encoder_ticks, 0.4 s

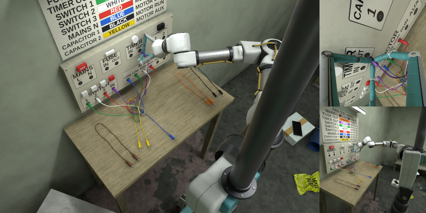R joints 106 65 -102 120 49 -54 -101, 735 -257 237, 76 13 -63, -64 19 -74, 8, tips 0 -7 166, 10 5 167, -11 6 167. Torso joints 286. Base. Camera -17 295 1036, 44 -41 -80, -66 -75 1
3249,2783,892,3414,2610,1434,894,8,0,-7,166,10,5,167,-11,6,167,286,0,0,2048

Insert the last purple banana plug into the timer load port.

3165,2807,897,3447,2348,1455,1043,0,0,-7,166,-2,3,160,1,4,160,286,0,0,2048
